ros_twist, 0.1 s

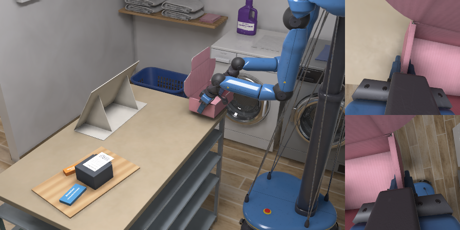R 473 -2 48, 41 -5 -91, -11 -99 0, 13. L 502 231 48, 42 -5 -91, -11 -99 1, 13. Base. Camera -179 1993 1169, 37 -77 -52, -90 -43 -1

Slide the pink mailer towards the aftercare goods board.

right_twist: {linear: {x: 0.000, y: 0.000, z: 0.000}, angular: {x: 0.00, y: 0.00, z: 0.00}}
right_gripper: {position: 0.007}
left_twist: {linear: {x: 0.000, y: 0.000, z: 0.000}, angular: {x: 0.00, y: 0.00, z: 0.00}}
left_gripper: {position: 0.006}
cmd_vel: {linear: {x: -0.012, y: 0.144}, angular: {z: -0.09}}
